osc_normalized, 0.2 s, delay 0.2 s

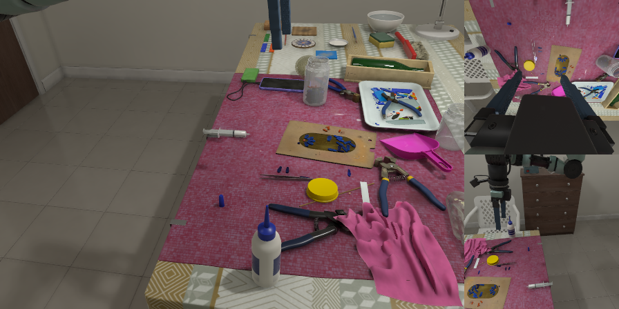R 324 -365 316, -3 -11 -99, 99 -13 -2, 80. Camera -370 -404 550, 78 17 -60, 18 -98 -4

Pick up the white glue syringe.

[0.013, 0.011, -0.026, 0.028, -0.003, 0.097, 0.04]
